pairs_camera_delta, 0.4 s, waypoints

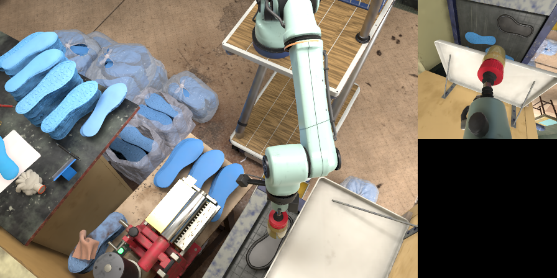R 169 195 885, 7 71 70, 20 -69 69, 0. Camera 1475, -10 -46 -88

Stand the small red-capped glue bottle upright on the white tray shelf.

position x=+86 y=+28 z=-31 rotation rx=+2.6 ry=-3.1 rz=-6.4
